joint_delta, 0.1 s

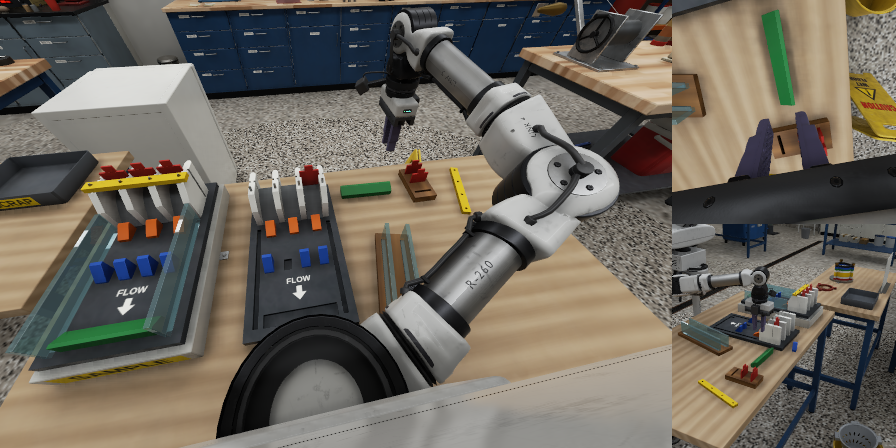R joints 69 107 -79 80 -74 102 -75, 743 -246 182, 1 1 -100, 100 0 1, 25. Torso joints 523. Base. Head -10 52. Camera 244 -14 509, 61 -11 -78, -18 -98 0

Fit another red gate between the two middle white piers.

R505489483422472502410500
